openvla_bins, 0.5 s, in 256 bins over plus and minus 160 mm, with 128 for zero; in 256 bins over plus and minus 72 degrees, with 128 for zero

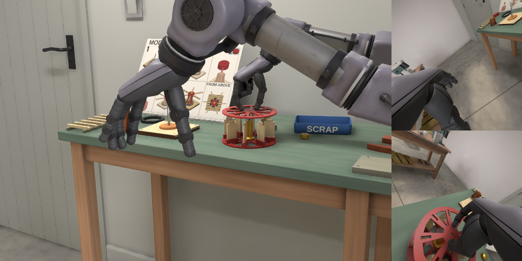R 144 -66 1310, 3 97 26, -99 0 12, 15, tips 14 24 124, 22 64 125, 5 45 63, -12 43 56, -28 40 51. L -60 20 722, 3 97 25, 85 11 -52, 96, tips 15 12 123, 26 -106 124, 5 -106 125, -16 -106 122, -40 -102 103. Base. Camera 1190, -3 -97 -25

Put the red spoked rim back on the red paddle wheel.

128 134 129 128 129 128 1 128 128 128 128 128 128 128 128 128 128 128 128 128 128 128 128 128 128 128 128 128 255 128 128 128 128 128 128 128 128 128 128 128 128 128 128 128 128 128 128
